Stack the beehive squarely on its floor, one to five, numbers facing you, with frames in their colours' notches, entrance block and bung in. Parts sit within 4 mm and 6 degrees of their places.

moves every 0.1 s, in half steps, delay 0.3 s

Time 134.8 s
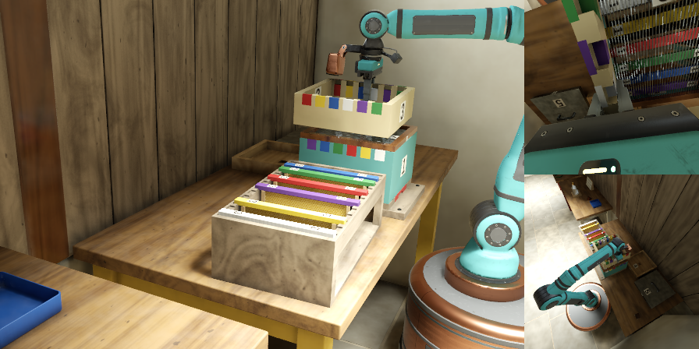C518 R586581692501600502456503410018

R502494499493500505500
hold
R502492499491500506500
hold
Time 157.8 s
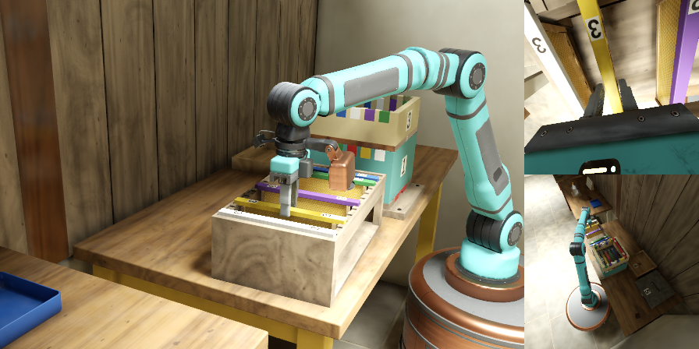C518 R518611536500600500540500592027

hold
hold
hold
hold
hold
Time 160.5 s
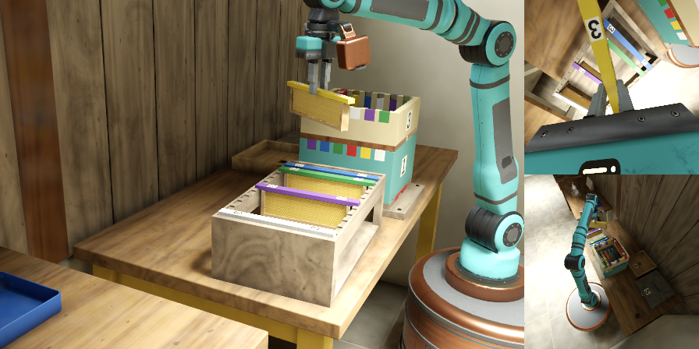C518 R536555591500600500588500547019

R546472626500542500500
R546482626500542500500
R546492626502544499500
R544498627502544499500
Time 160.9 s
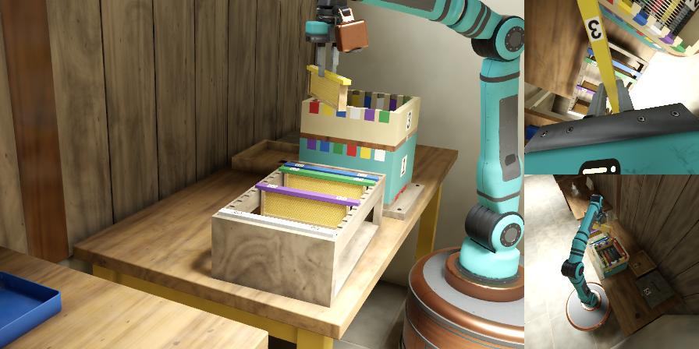C518 R544548616500600499598500521019

R546500628503544501500
R546502628501542502500
R546502628501542502500
R543506625500542500500
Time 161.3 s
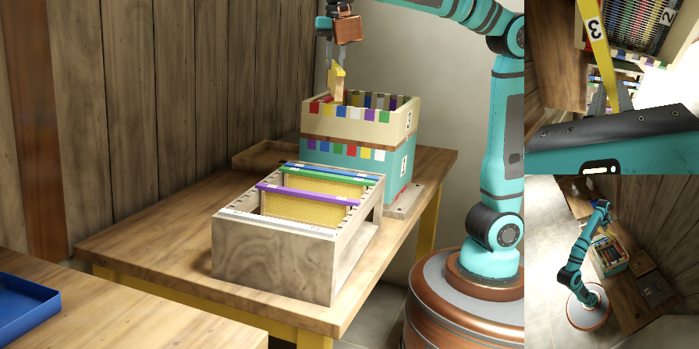C518 R551547638500600500600500494019

R539512616502540499500
R536518602502536499500
R529516579502528499500
R520514557502520499500
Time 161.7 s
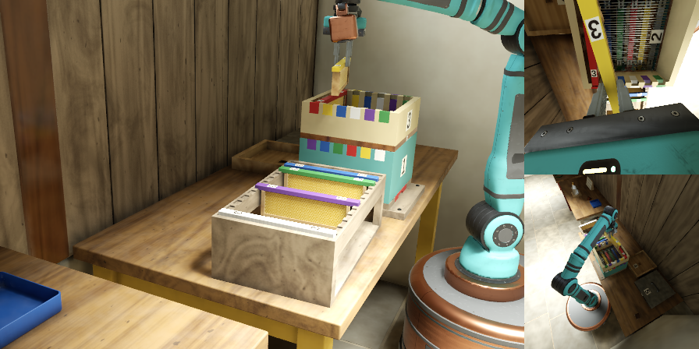C518 R558548657500600499596500472019

R512508530
R505502513
hold
hold
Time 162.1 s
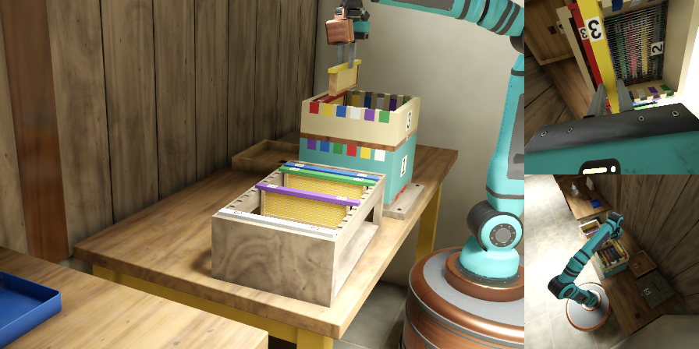C518 R562552671500600500590499456019

hold
hold
hold
R504498499
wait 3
R502512499
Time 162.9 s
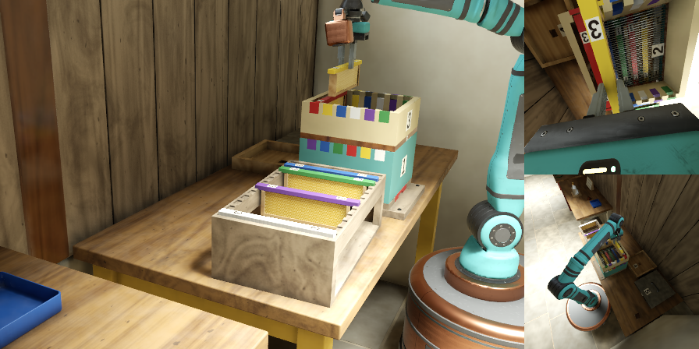C518 R562552671501600500590500456019

R503526501
R503550501
R504564500
R504574499
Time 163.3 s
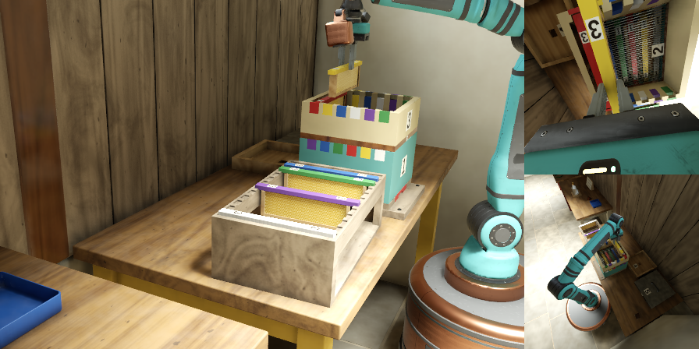C518 R562554671500600500590500456019

R502572499
R502558499
R503540501
R503520501
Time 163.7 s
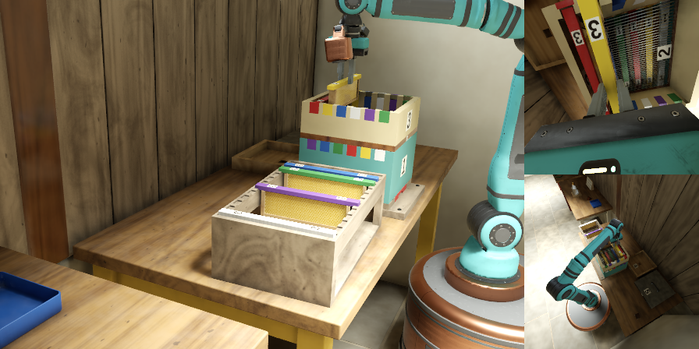C518 R563565671501600500590500456019

hold
hold
hold
hold
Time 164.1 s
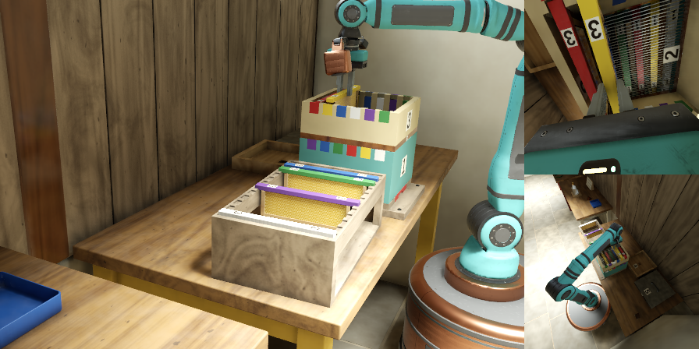C518 R562572671500600500590500456019

R502498499
R502500499
R502504499
R503508501
R503510501
R503512501
R502512499
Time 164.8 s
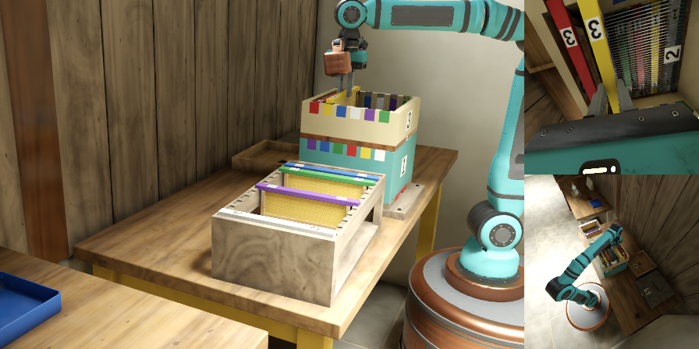C518 R562573671500600500590500456019

R502512499
R502510499
R502508499
hold
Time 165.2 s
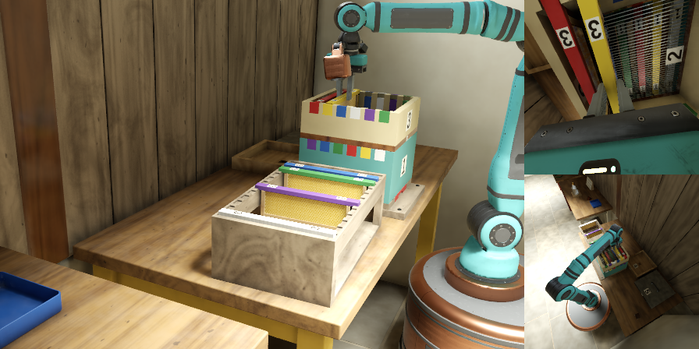C518 R562575671501600500590500456019

R503500501
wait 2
R503500501500502500510
R503500501500502500508
hold
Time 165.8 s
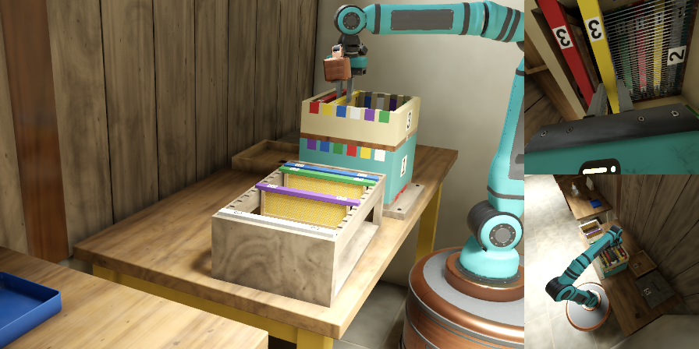C518 R562576671500600500590500456019

hold
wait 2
R502480499
R501460497
R502432493500502500500
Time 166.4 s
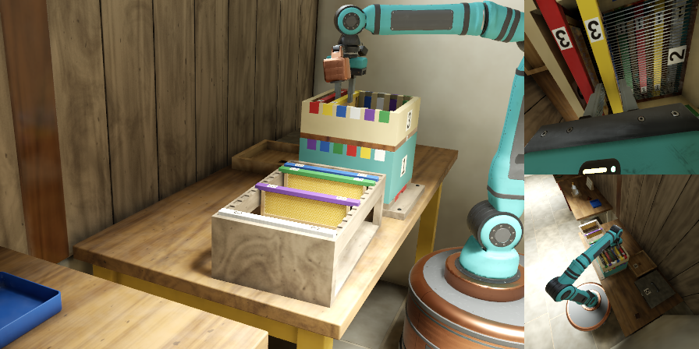C518 R562577671500600500589500455027

R499418486500508500500
R496424474500516500500
R493442460500526500500
R489468446500534500500
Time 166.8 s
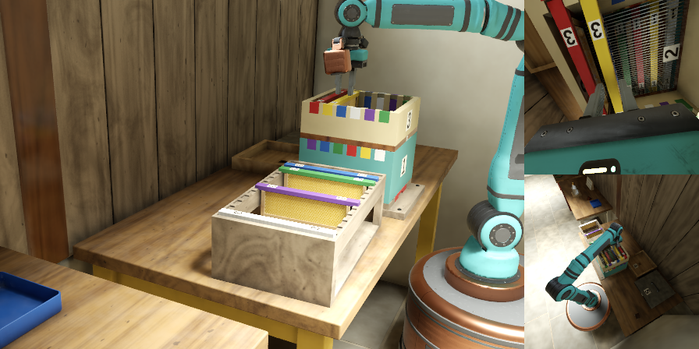C518 R562567670500600500589500454027

R488488438500540500500
R486502432500544500500
R485506430500546500500
R485508429498546501500
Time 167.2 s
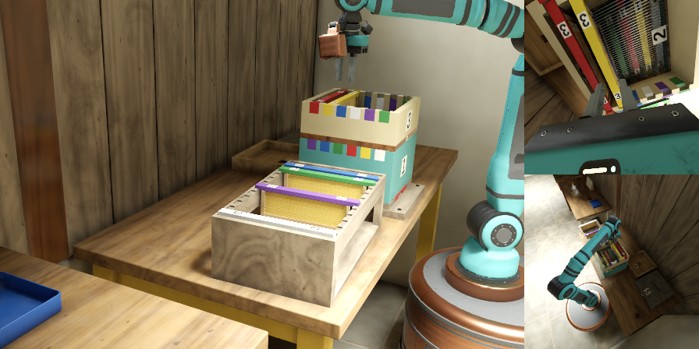C518 R561560663500600500581500441027

R485508429498544501500
R485508430498544501500
R485508430500544500500
R485510430501546502500
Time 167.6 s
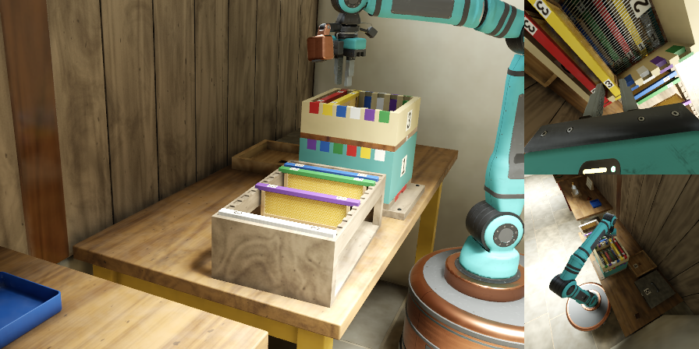C518 R558562650500600500558500419027

R487512428501546502500
R487520430500546500500
R485530430498544501500
R485546430498544501500
